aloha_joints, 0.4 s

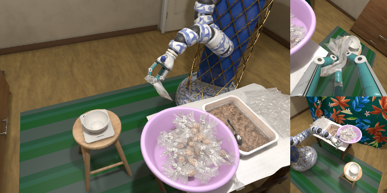R joints 0 9 -30 34 -71 -28 78, 763 -281 800, 66 -32 -69, -53 -84 -12, 4, tips 0 -4 144, 11 6 146, -11 6 147. Torso joints 360. Camera 1548 -5 1507, -66 -26 -70, -40 92 3
[-0.002, 0.148, -0.530, 0.596, -1.237, -0.496, 1.367, 0.03, 0.000, -0.004, 0.144, 0.011, 0.006, 0.146, -0.011, 0.006, 0.147, 0.360]

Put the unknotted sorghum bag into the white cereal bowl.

[0.300, 0.153, -0.509, 0.543, -0.974, -0.472, 1.218, 0.00, 0.000, 0.001, 0.142, 0.000, 0.000, 0.140, 0.000, 0.000, 0.140, 0.360]
